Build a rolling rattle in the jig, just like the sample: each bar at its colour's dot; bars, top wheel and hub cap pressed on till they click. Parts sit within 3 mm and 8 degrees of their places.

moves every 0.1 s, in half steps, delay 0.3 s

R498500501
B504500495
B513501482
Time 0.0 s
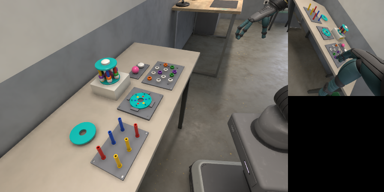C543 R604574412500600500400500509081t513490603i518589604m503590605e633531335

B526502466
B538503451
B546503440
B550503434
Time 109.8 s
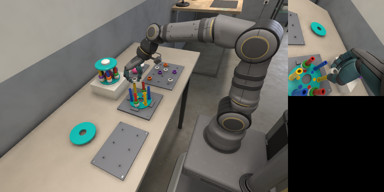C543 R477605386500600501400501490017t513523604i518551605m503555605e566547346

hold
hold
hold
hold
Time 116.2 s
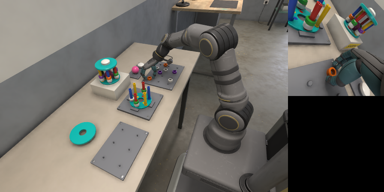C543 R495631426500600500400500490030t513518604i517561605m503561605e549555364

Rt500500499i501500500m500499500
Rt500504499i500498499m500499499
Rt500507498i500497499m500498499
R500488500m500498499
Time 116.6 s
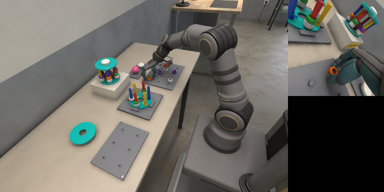C543 R495631426500600500400500490021t513522605i517555605m503555606e548555365

R500464500i500496499m500497499
R492440488
R483424466
R470420443
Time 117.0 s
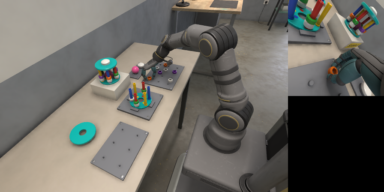C543 R495631426500600500400500490019t513523604i518555605m503555605e549555364

R461420423
R456426412t500505499i500497499
R453432405t500506499
R448446400
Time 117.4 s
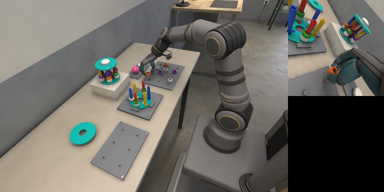C543 R493620421500600500400500490019t513523604i518554605m503555605e552552359

R446462395
R444476391
R443484390
R452498403
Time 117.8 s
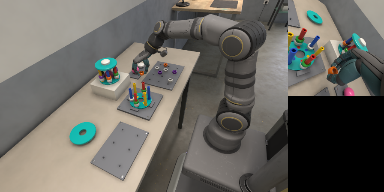C543 R485608405500600500400500490019t513523604i518554605m503555605e559549351

R463516429
R479524459
R489518481
hold
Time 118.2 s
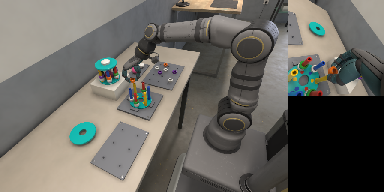C543 R476605387500600500400500490019t513523604i518554605m503555605e564548346

hold
hold
hold
hold
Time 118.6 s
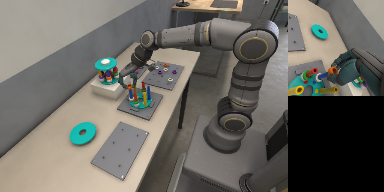C543 R473608381500600500400500490019t513523604i518554605m503555605e564548346

hold
R500500504
hold
hold
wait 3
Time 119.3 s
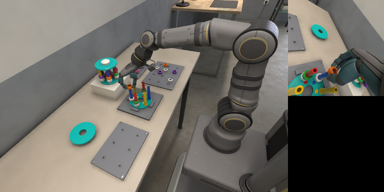C543 R473608381500600500400500490019t513523604i518554605m503555605e564548346

R500504500
R500508500
R500512500
R501520502
R501528502
R501542502
R499554503
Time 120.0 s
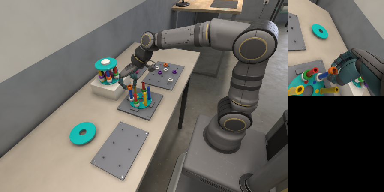C543 R473609381500600500400500490019t513523604i518554605m503555605e564548346

R498558501
R499552503
R501536502
hold
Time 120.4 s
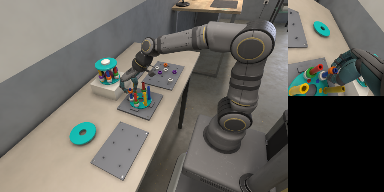C543 R473616381500600500400500490019t513523604i518554605m503555605e562548346

hold
hold
hold
Rt500503500i500499500m500498500
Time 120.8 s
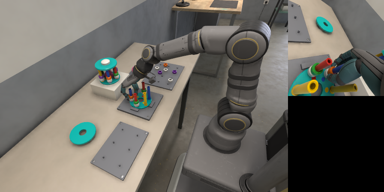C543 R473623382500600500400500490019t513523604i518554605m503555605e560548347

R498500501t500501500i500499500m500499500
Rt500499500i500501500m500501500
R500498500t500498500i500502500m500502500
R500476500t500498500i500503500m500503500
R500450500t500497500i500503500m500503500
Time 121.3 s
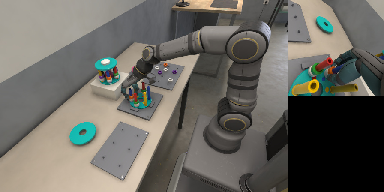C543 R473623382500600500400500490020t513522605i518554605m503555606e560548347

R501420502t500496500i500505500m500505500
R508408507t500499500i500502500m500502500
R531422525t500496500i500505500m500505500
R560450545500502500500
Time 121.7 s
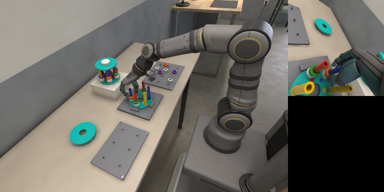C543 R473618381500600500400500490026t513520605i518558605m503558606e561548347

R583480563
R597498573500504500500
R600508575
R603514576
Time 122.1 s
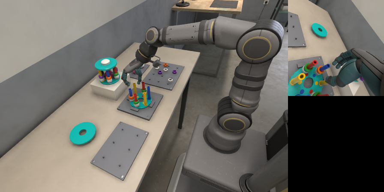C543 R479606386500600500400500491034t513516605i518563605m503563606e566548345

R599522574499502498500
R599532574
R597538573499504498500
R597542573
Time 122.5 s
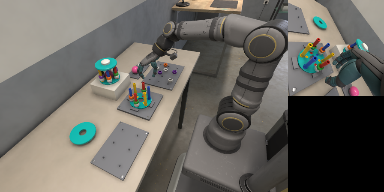C543 R497607399499600500400499492036t513515605i518563605m503564606e571547345

R592544568
R583548563502502499500
R561550547
R537548529
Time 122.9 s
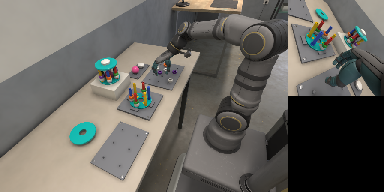C543 R513614412500600500400500494036t513515605i518563605m503564606e571548347

R517534514
R507518506
hold
hold
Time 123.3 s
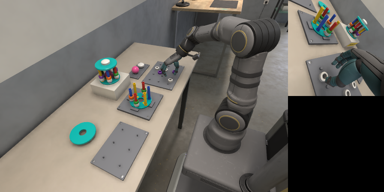C543 R523622419500600500400500495036t513515605i518563605m503564606e566548352

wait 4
R497500499
hold
hold
hold
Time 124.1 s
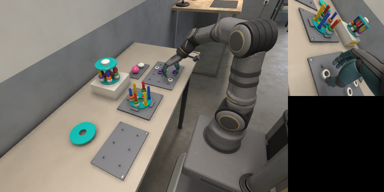C543 R524623419500600501400500495036t513515605i518563605m503564606e565548352

R500516500
R500532500t500502500i499498500m500497499
R500542500t500505499m500498499
R500540500t500503500m500497500
R501528502t500505500i500494500m500493500
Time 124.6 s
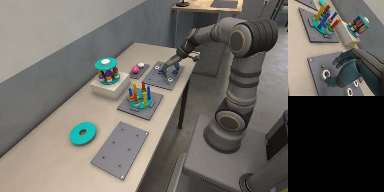C543 R524624419500600501400500495036t513515605i518563605m503564606e565548352

R500516500i500496500m500496500
Rt500504500i500496500m500495500
Rt500504500i500496500m500495500
Rt500504500i500496500
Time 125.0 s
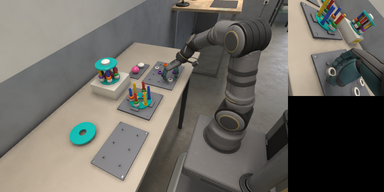C543 R524630419500600501400500495029t513519604i517560605m503560605e563549355

Rt500499500i500499500m501500500
Rt500504499i500499499m500500499
Rt500507498i500498499m500499499
R498486501
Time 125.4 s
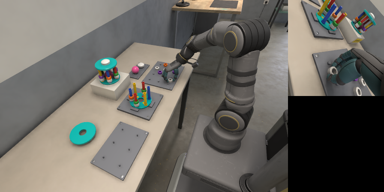C543 R524631419500600501400500495021t513522605i517556605m503555606e562549355

R497460499i500497500m500497500
R484438483t500504500
R464426459497498499500
R443426436
